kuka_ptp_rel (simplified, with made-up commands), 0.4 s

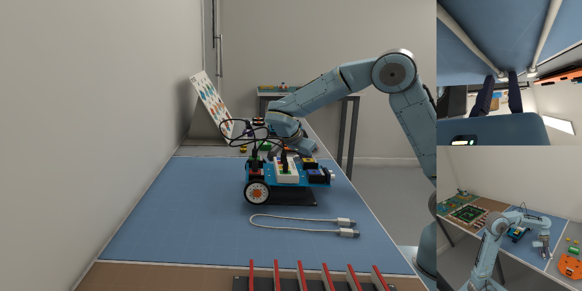R joints 10 24 -16 99 -52 92 102, 424 -244 15, -47 -33 -82, 57 -82 0, 26. Torso joints 246. Base. Camera 610 837 376, 9 -95 -29, -100 -9 -1

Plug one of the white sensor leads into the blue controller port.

GRIP(0.0)
